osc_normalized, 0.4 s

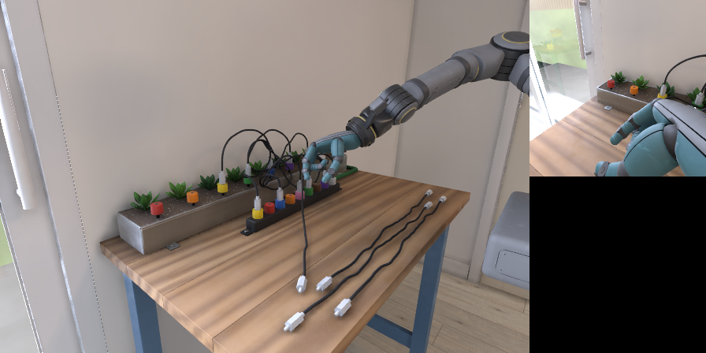R 450 278 171, -14 68 -72, 98 18 -2, 13, tips 12 21 104, 13 58 105, 5 36 62. Base. Camera 128 773 354, 65 -70 -30, -73 -68 -1

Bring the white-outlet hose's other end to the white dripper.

[-0.095, 0.247, -0.466, 0.001, 0.012, 0.348, 0.67, 0.000, 0.000, 0.000, 0.000, 0.000, 0.000, 0.000, 0.000, 0.000, 0.000, 0.000, 0.000]
